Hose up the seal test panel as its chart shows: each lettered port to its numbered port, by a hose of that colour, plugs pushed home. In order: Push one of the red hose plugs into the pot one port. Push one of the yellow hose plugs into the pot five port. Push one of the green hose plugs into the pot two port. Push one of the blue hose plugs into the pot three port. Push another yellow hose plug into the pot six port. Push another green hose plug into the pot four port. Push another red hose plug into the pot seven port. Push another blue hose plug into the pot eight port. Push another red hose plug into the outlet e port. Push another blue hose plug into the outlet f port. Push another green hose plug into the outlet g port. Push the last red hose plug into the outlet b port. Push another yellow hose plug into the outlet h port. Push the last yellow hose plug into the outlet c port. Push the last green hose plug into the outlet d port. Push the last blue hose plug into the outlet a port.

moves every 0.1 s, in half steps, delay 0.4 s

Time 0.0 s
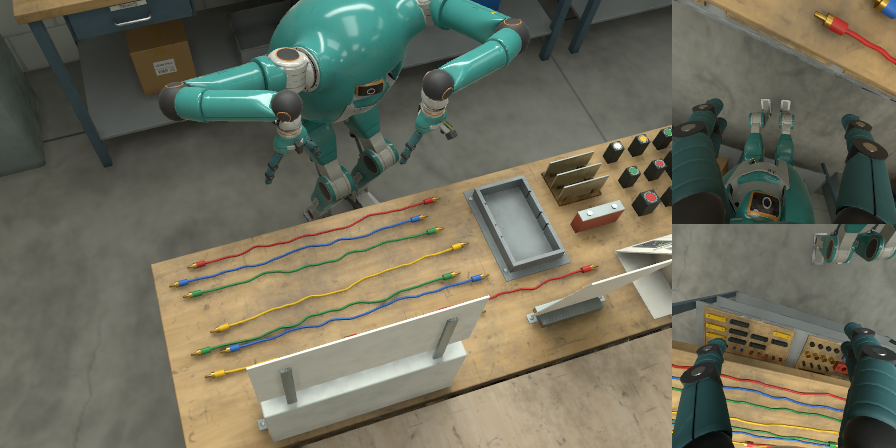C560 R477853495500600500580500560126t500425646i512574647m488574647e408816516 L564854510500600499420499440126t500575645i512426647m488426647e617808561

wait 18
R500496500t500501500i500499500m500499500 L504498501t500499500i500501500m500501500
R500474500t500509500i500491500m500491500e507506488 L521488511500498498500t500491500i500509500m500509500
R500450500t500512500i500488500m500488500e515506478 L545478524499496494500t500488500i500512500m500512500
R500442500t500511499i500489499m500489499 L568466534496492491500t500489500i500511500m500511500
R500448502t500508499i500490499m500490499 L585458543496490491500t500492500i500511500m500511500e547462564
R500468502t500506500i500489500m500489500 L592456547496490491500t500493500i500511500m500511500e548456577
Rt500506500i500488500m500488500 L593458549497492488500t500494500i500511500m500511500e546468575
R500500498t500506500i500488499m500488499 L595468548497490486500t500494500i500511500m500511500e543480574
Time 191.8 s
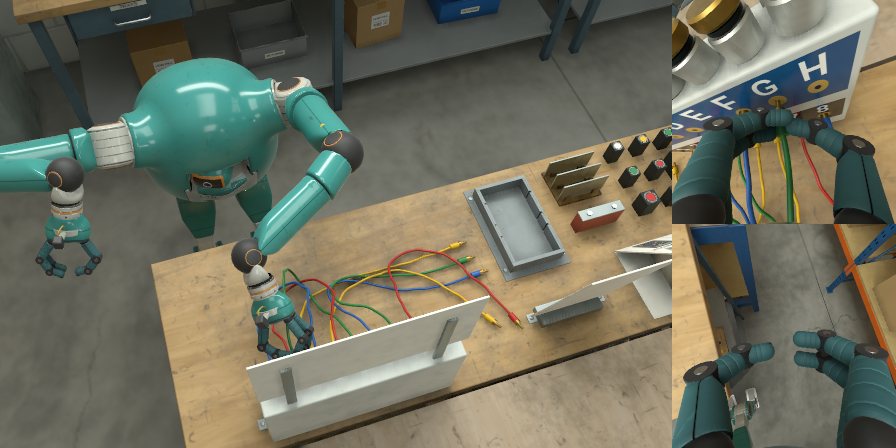C560 R360826404487582444402482496018t500482629i512517631m488517630e300803454 L482834360535563430409541491001t500511630i512500627m488486632e508790458

L505498488t500483487i500507495m500522486
L508500482
L509502479t500482487
L509500479t500482488
L511500479
L511498477
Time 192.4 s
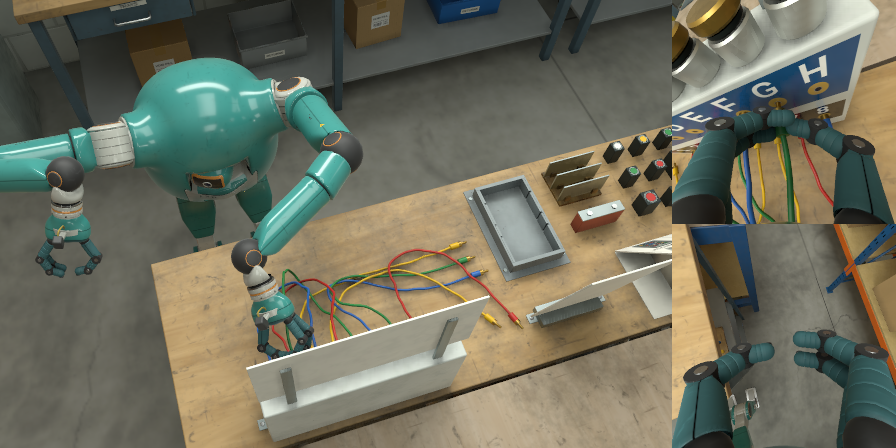C560 R360826405487582444402482496018t500482629i512517631m488517630e300803455 L482834359535563430409541491000t500511630i512502627m488486632e507791458

L511498479
L509498479t500482486m500520490
L510498481
L510498483
hold
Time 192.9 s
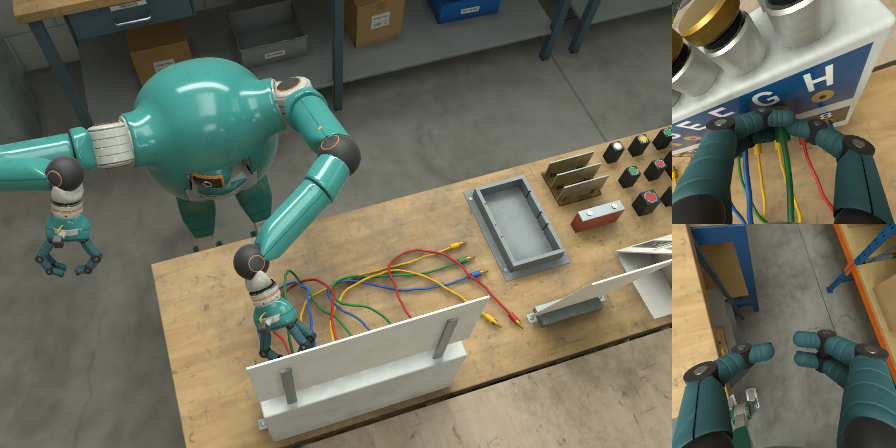C560 R360826405487582444402482496018t500482629i512517631m488517630e300803455 L483835356535563431409541492000t500510630i512502626m488486631e506792457

hold
L506498490t500490495i500503498m500511496
L503500495t500500501i500501500m500501500
L501500498t500502500i500498500m500499500
L500502502500500498500t500503500i500497500m500497500
L497502511499502494500t500504500i500496500m500496500e504488509
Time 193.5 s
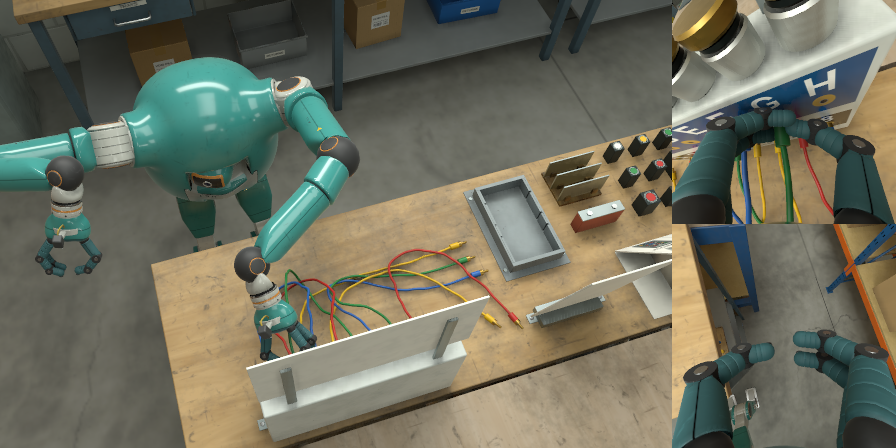C560 R360826405487582444402482496018t500482629i512517631m488517630e300803455 L483835355535563431409541492000t500510629i512503626m488486631e506793456

L493500522500506490500t500507501i500488502m500493500e507482513
L493498529500508490500t500505500i500485503m500495499
L492500527500508490500i500487503m500499499
L496502516i500492502m500504499
Li500496501m500504500
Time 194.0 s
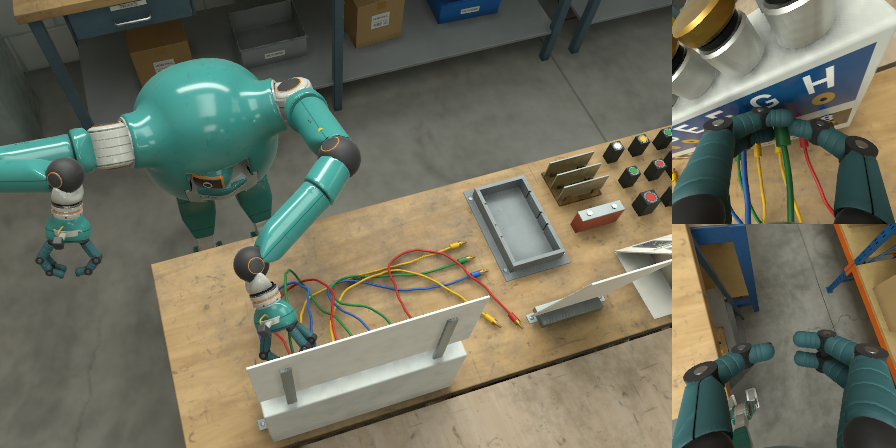C560 R360826404487582444402482496018t500482629i512517631m488517630e300803454 L483835356536562430410543492004t500513629i512500626m488483631e506792457

hold
Li500498501
Lt500495501i500503501m500504500
L500498500t500495500i500504500m500505500
Lt500495500i500505500m500505500
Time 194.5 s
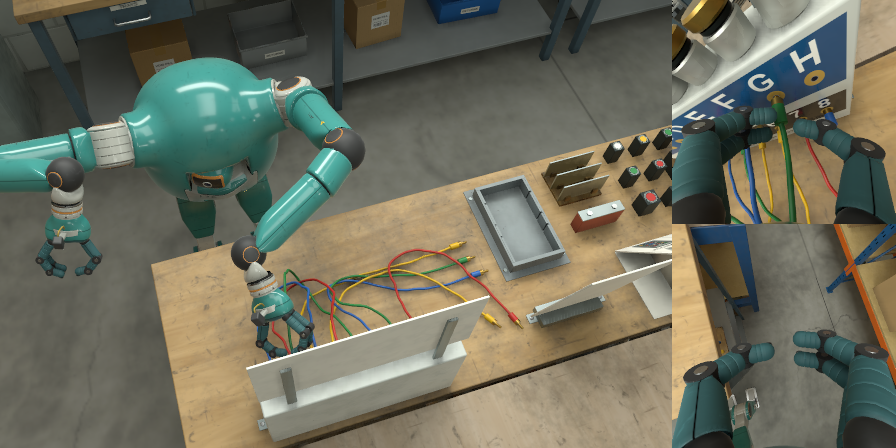C560 R360826404487582444402482496018t500482629i512517631m488517630e300803455 L481835361536559428413549496018t500518629i512485630m488482630e508789459

Lt500499500i500501500m500502500
Lt500497497i500503498m500503498
L498500499t500498500i500502500m500503500
Lt500497498i500504498m500504498
Lt500491495i500508496m500508496
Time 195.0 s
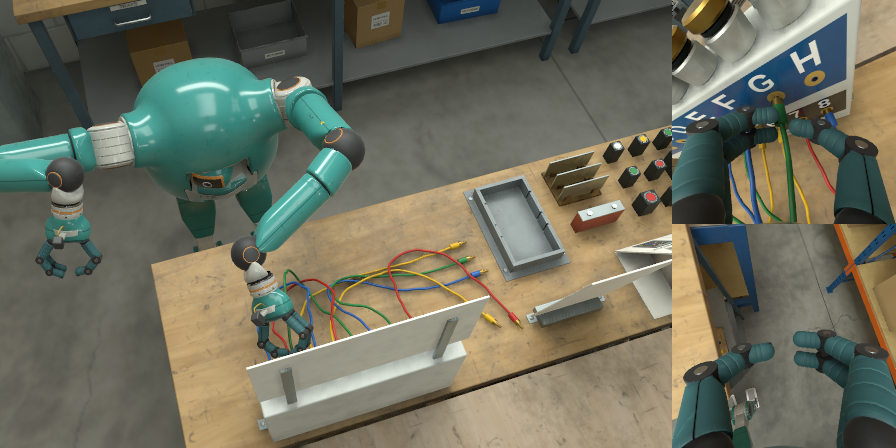C560 R360826404487582444402482496018t500482629i512517631m488517630e300803455 L481835361536559428413549496008t500513630i512488631m488487631e508789459

Lt500499500i500501500m500502500
Lt500496498i500503499m500505498
Lt500505504i500496503m500498502
L500500500t500505504
L501500498t500506504
L502500493m500498501
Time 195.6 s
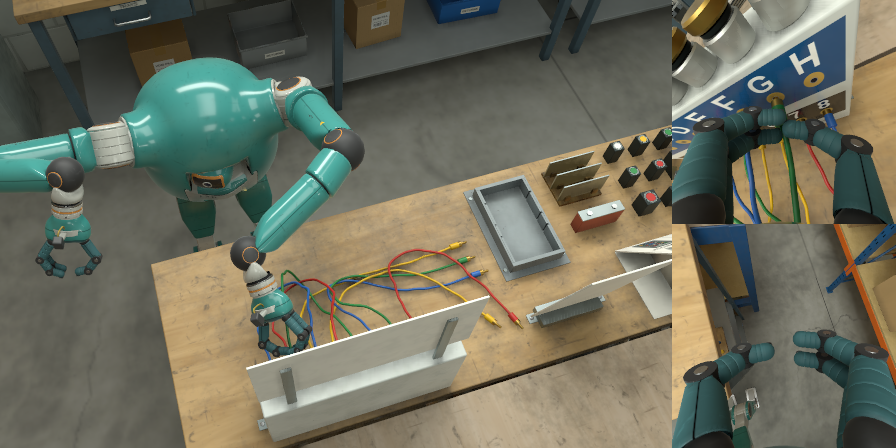C560 R360826404487582444402482496018t500482629i512517631m488517630e300803455 L481835361536559428413549496000t500507626i512494628m488492629e508789459

L505500488t500500501
L506498484t500499499
L508498482t500498499m500497503
L511500479m500496504
L511502477m500495505
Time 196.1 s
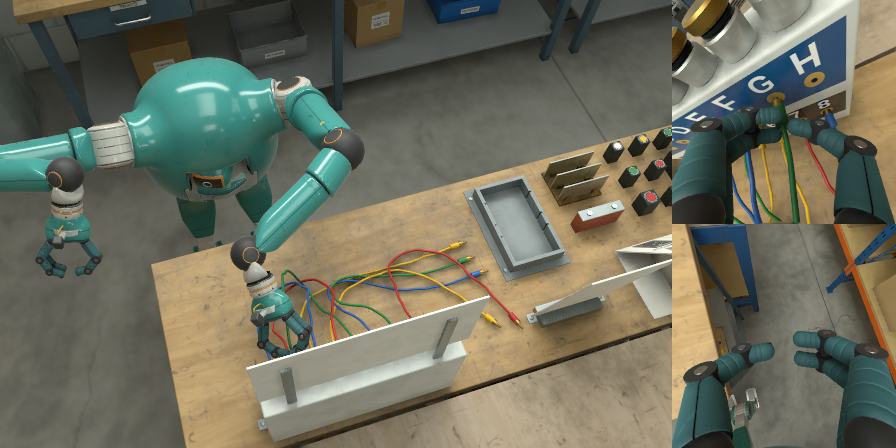C560 R360826404487582444402482496018t500482629i512517631m488517630e300803455 L481835361536559428413549496005t500513630i512490630m488491630e508789459

L512502474t500498499
L512502472t500495498i500502499m500498504
Lt500495498m500498504
hold
Lt500495498i500502499m500498505
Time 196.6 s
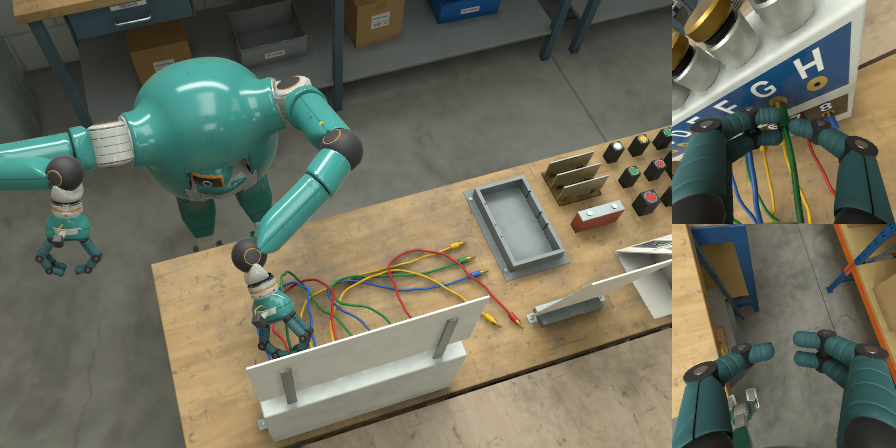C560 R360826405487582443402482496018t500482629i512517631m488517630e300803455 L482834360536559428413549496005t500513630i512490630m488492626e507790459

Lm500498505
Lt500494497m500499505
L509502479m500500504
L507502486t500496498i500498500m500498505
L503502495t500501499i500494501m500494506
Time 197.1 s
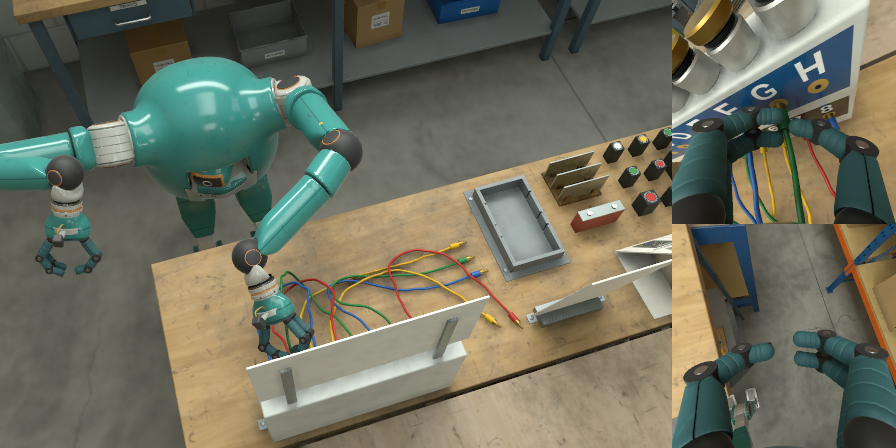C560 R360826405487581443402482496018t500482629i512517631m488517630e300803455 L482834359536559428413549496004t500513630i512493629m488493624e507790458

L501502498t500504500i500491501m500491506
L501500498t500505501m500490507
Lt500504501i500495501m500489508
L502500500m500489507
L499496511m500489507
L496486526m500490506
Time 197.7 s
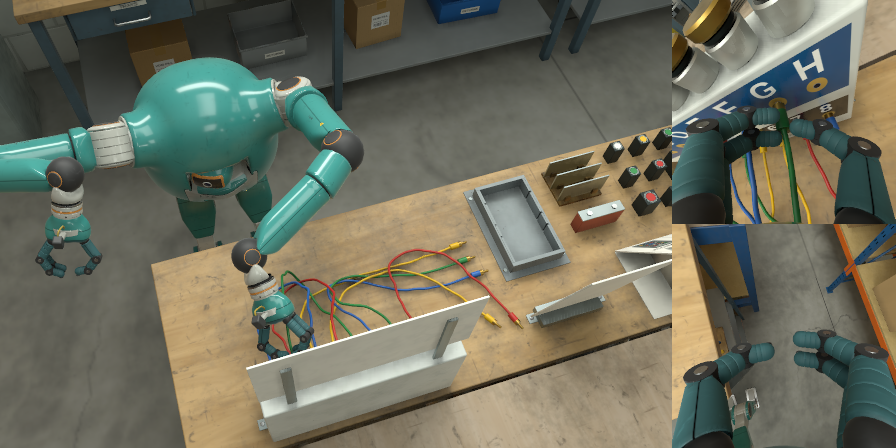C560 R360826404487582444402482496018t500482629i512517631m488517630e300803455 L482834359536559428413549496010t500515629i512487630m488490625e508789459

L489470538m500499501
L487458540m500504498
L492468518
L500490494m500503498
L505514480
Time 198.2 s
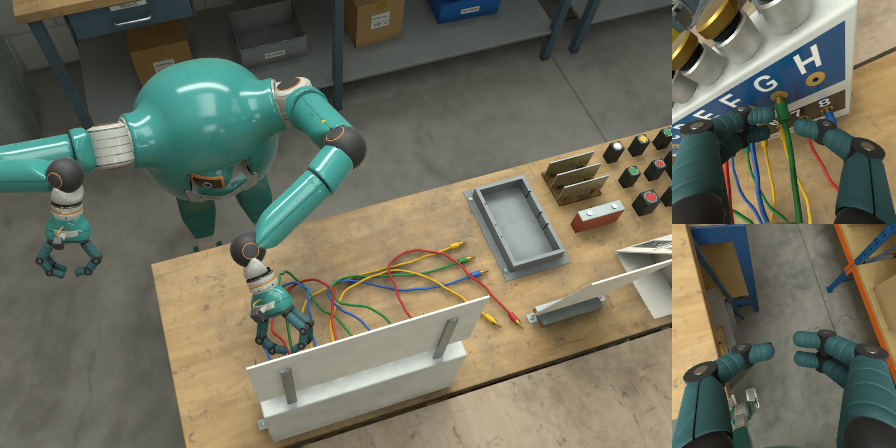C560 R361826404487582444402482496018t500482629i512517631m488517630e300803455 L481832363536559428413549496021t500519630i512483631m488478633e509788460

L505526480
L503520487
hold
hold
hold
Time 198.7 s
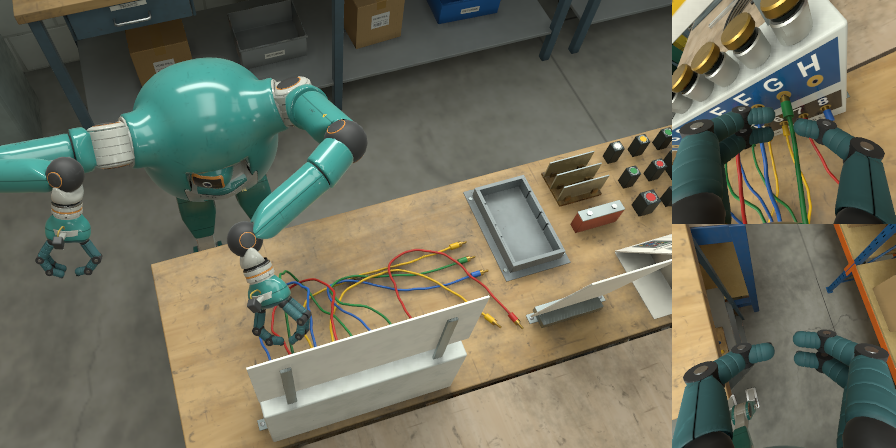C560 R360826404487582444402482496018t500482629i512517631m488517630e300803455 L480829365536559428413549496018t500519630i512483631m488482631e509785462

L503510495
L504518491
L503524489e497506497
L502520491
L501512496
L500504498
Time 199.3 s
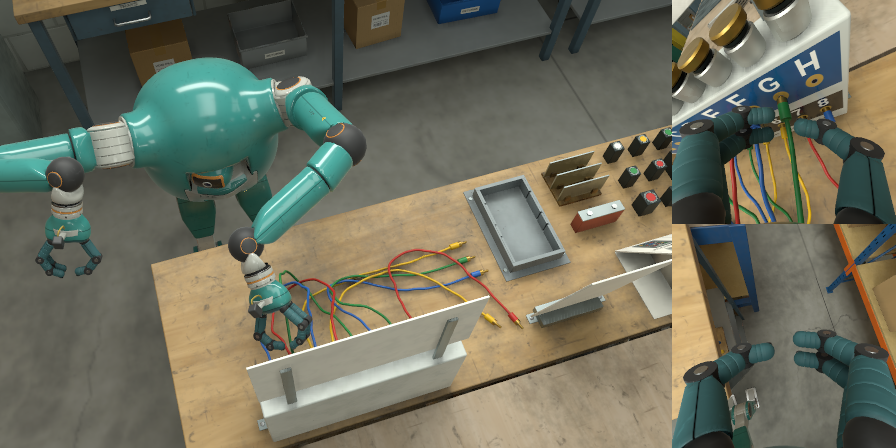C560 R360826404487582444402482496018t500482629i512517631m488517630e300803455 L481831363536559428413549496018t500519630i512483631m488483631e509787461

hold
hold
Lt500495500i500505500m500505500
L500498500
Li500505500m500505500
Lt500496500i500504500m500504500
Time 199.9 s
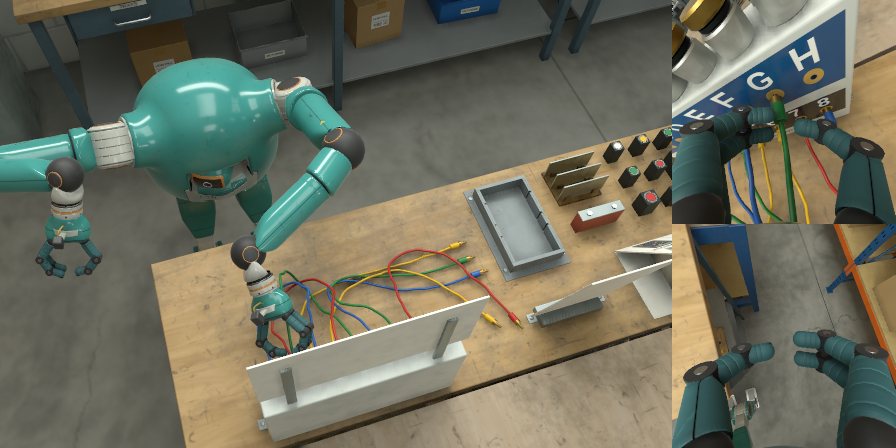C560 R360826404487582444402482496018t500482629i512517631m488517630e300803455 L481835362536559428413549496018t500519630i512483631m488483631e508789459

Lt500499499i500502499m500502499
Lt500494496i500506497m500506497
Lt500499498i500502499m500502499
Lt500494497i500505498m500505498
Lt500501501i500500501m500500501
L498500500t500502503i500497502m500498502
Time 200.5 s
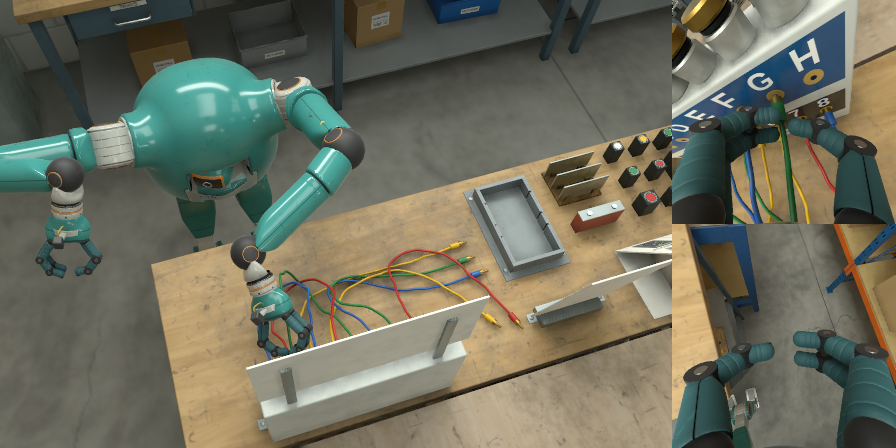C560 R360826404487582444402482496018t500482629i512517631m488517630e300803455 L481835362536559428413549496006t500512630i512489631m488489631e508788460

hold
L498500499
L501498496
L504498491
L507500486
L508500483
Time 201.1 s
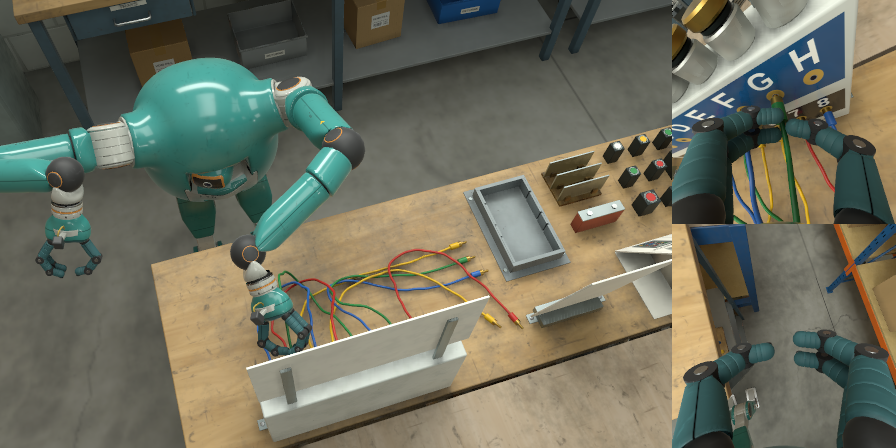C560 R360826404487582444402482496018t500482629i512517631m488517630e300803455 L481835362536559428413549496003t500511629i512491630m488490631e508788460

L509500479t500499499
L511500479
L513502476t500497499m500497505
L512502474t500498499i500501500m500496505
L512502472t500495498i500503499m500498504
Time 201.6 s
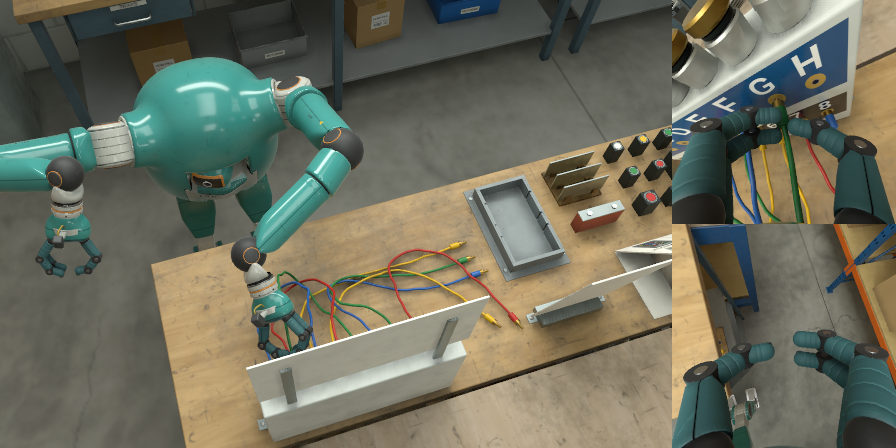C560 R360826405487582444402482496018t500482629i512517631m488517630e300803455 L482834360536559428413549496005t500513630i512490631m488491628e508789459

Lt500492496i500505497m500500503
Lt500489494i500507496m500502502
Lt500488494
Lm500502504
L513502478
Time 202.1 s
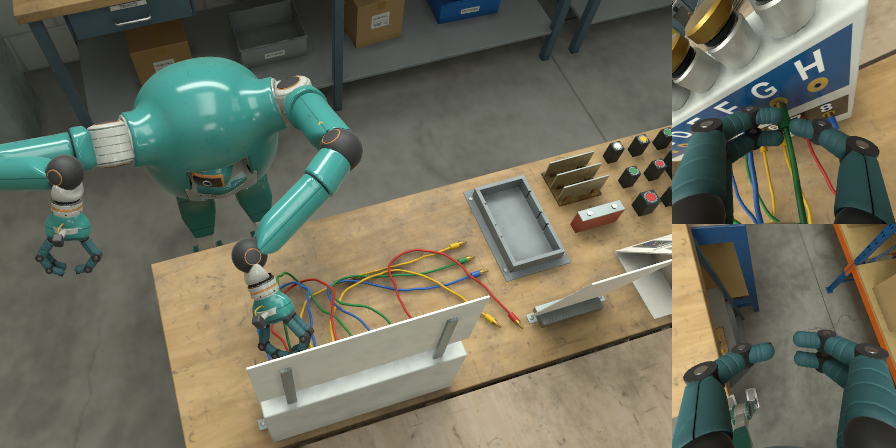C560 R360826405487581443402482496018t500482629i512517631m488517630e300803455 L482834359536559428413549496005t500514630i512491631m488493625e507790458

L513500478t500491495i500500501m500501505
L515498478t500492496i500499501m500500506
Li500498501
L517498477t500493497i500498501m500499506
L516502475t500494497i500498501m500498506
L516504475i500498501
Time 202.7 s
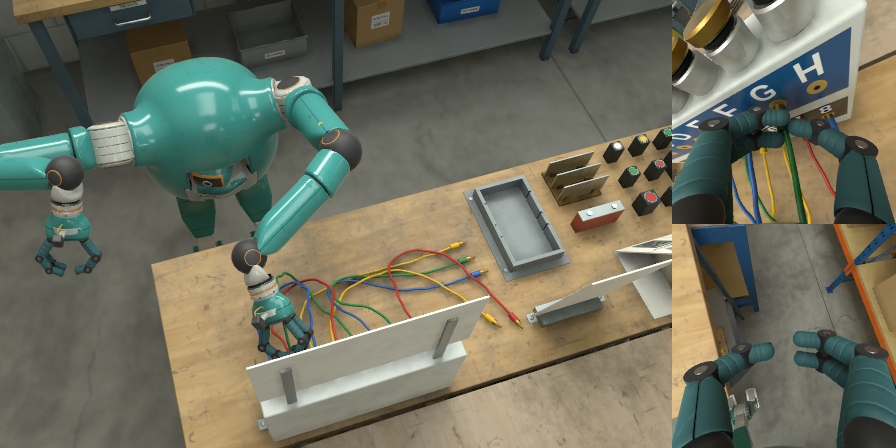C560 R360826405487582443402482496018t500482629i512517631m488517630e300803455 L482834359536559428413549497000t500513630i512497627m488494623e507790458

L516506475
L517508477t500493497i500499500
L517510477t500491496i500501499m500499506
Li500502499
L515504478t500490495m500500506
L510502483500500500500t500491495
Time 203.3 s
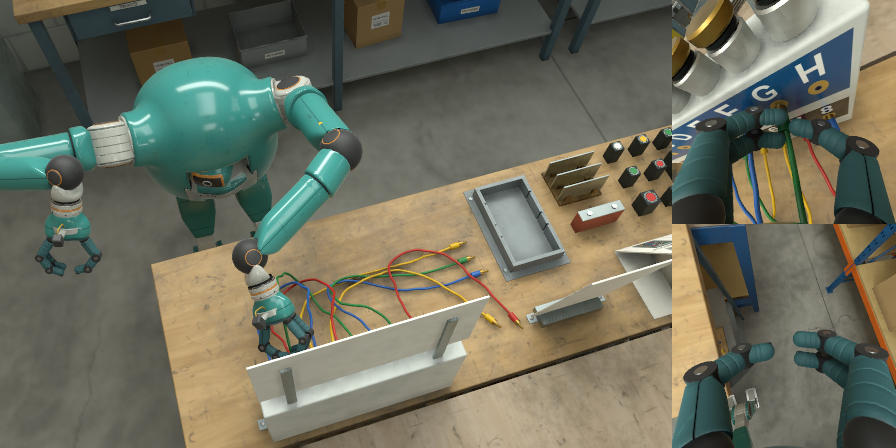C560 R360826405487581443402482496018t500482629i512517631m488517630e300803455 L482834359536559428413549496002t500514630i512495629m488494622e507790458

Lt500492496m500499506
Lt500493496i500499501m500498506
Li500498501
Lt500494497
L509502485t500495497i500497501m500497507
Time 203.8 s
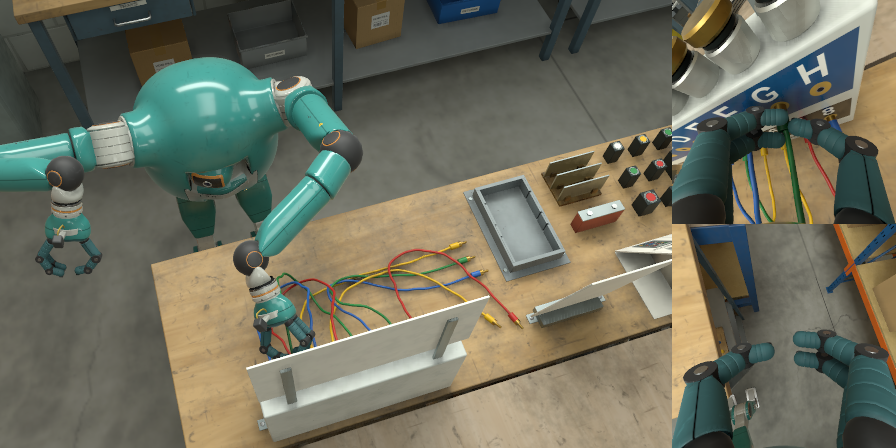C560 R360826405487582444402482496018t500482629i512517631m488517630e300803455 L483834358536559428413549497001t500513630i512496628m488494623e507790458

L506502492t500499498i500494501m500493507
L503502497t500504500i500490502m500491507
L503502497t500505500i500491501m500489506
L503502497t500505500m500488507
Lm500488508
L501500506t500501500m500488508
L498492523m500488508
L499478544500498500500m500497502
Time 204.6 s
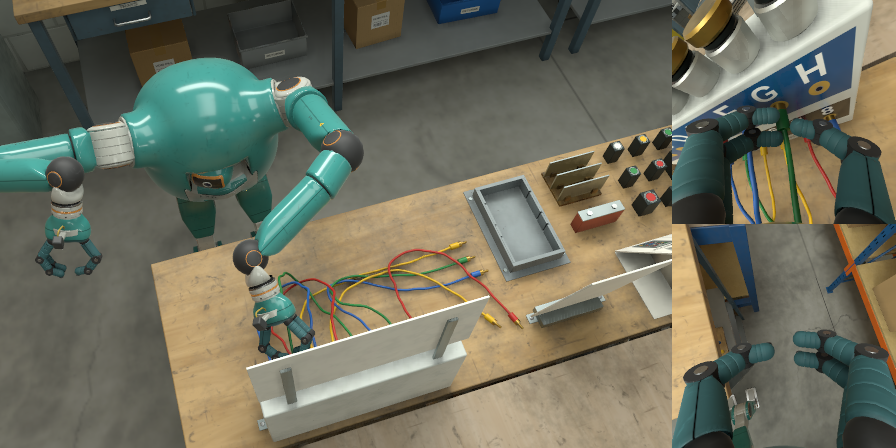C560 R360826404487582444402482496018t500482629i512517631m488517630e300803455 L482834358536559427413549496010t500516630i512486630m488491625e508790458

L504460559499496502500m500503498
L528458561497494505500m500505497
L560470559496492507500
L587488550498492507500e570488559
L599500541498492507500
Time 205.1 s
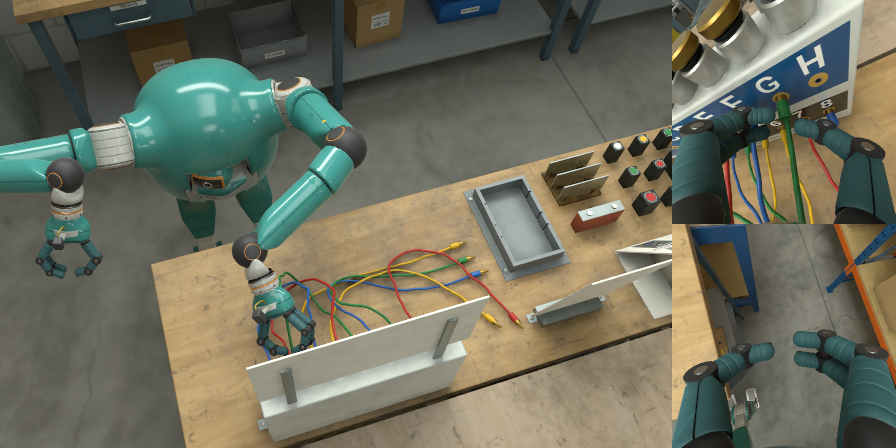C560 R361826404487582444402482496018t500482629i512517631m488517630e300803454 L482832363536559428413549496021t500519630i512484630m488478633e510787461

L600506537497494505500
L601512534499494504500
L603510534497494505500
L603510534497494505500e558518568
L602510536497494505500
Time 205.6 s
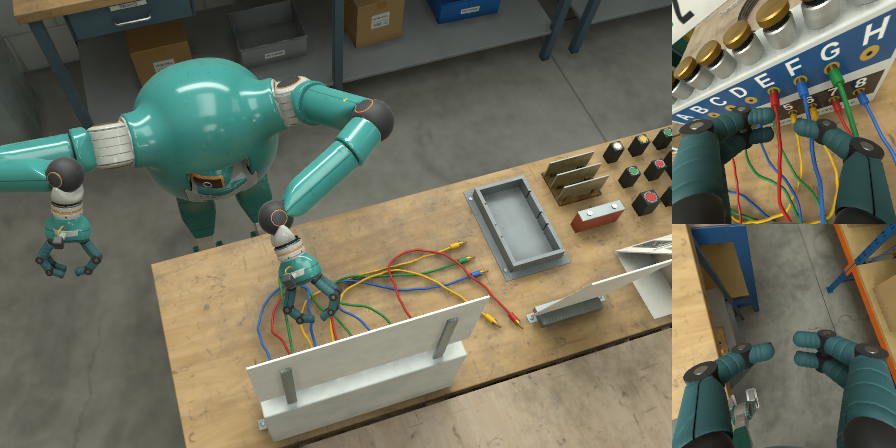C560 R361826404487582444402482496018t500482629i512517631m488517630e300803455 L499825378538558428411544489018t500518630i512484630m488483631e526783475

L600508537497494505500
L601510534497492505500
L603508534497492505500
L601510534497494505500e530522563
L601512532497494505500
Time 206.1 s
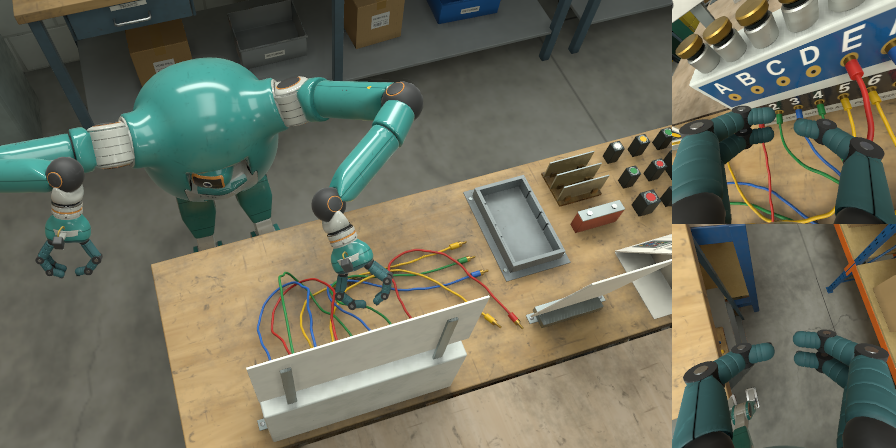C560 R360826404487582444402482496018t500482629i512517631m488517630e300803455 L526828387539558428410539483018t500518630i512484630m488483631e543788492

L602518528497494505500
L600528522497494505500
L598540514497494505500
L592552504497494505500
L588562496497494505500
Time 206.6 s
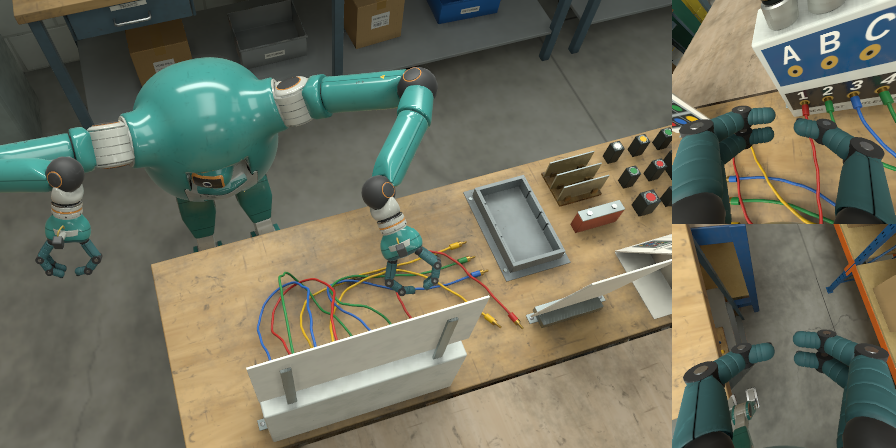C560 R360826404487582444402482496018t500482629i512517631m488517630e300802455 L554831397541558429409535476018t500518630i512484630m488483631e552795509

L585566493497494503500e503516489
L582568492497494503500e501514481
L582566492497494503500e501518473
L582568492497496505500e500520467
L578566491497496505500
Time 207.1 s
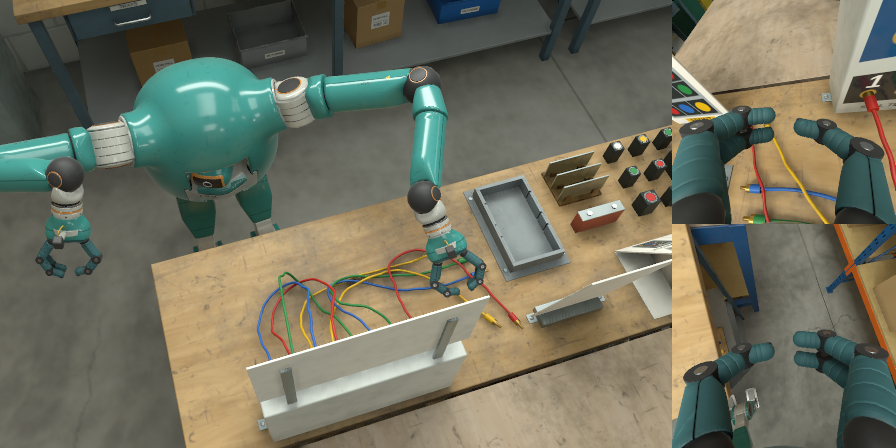C560 R360826404487582444402482496018t500482629i512517631m488517630e300802455 L579843400542558430409530471018t500518630i512484630m488483631e556802515

L568556493497496503500
L550540496498496500500
L530522497498498500500
hold
L502502500
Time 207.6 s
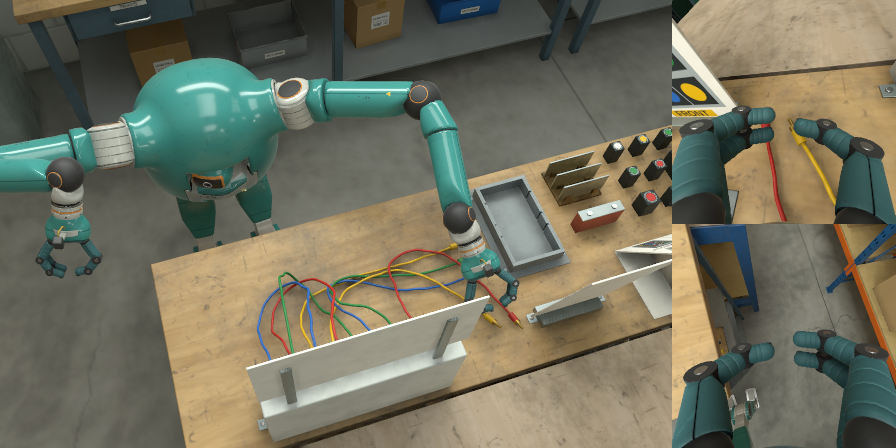C560 R360826404487582444402482496018t500482629i512517631m488517630e300803454 L601861397543558430410526466018t500518630i512484630m488483631e556807507

hold
hold
L495508520500498500500t500502499i500497500m500498500
L491516539500496500500
L494522543500494500500t500501500
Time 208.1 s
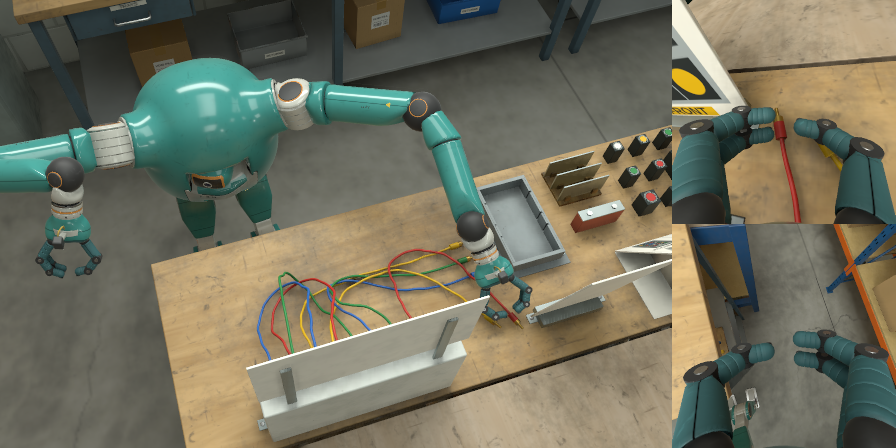C560 R360826404487582444402482496018t500482629i512517631m488517630e300803455 L609867397543557430410524464018t500518630i512484630m488483631e556810503

L495526530
L501522504
L510516481
L513508468
L515504469
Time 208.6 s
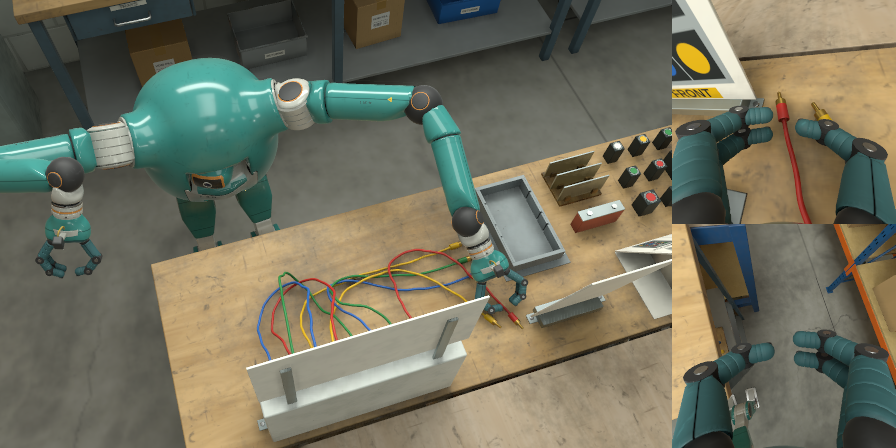C560 R360826404487582444402482496018t500482629i512517631m488517630e300803454 L608870403545557431411525462022t500520629i512481630m488481631e557810509

L515504476
L512508483e492502469
L508508490
Lt500501500
hold
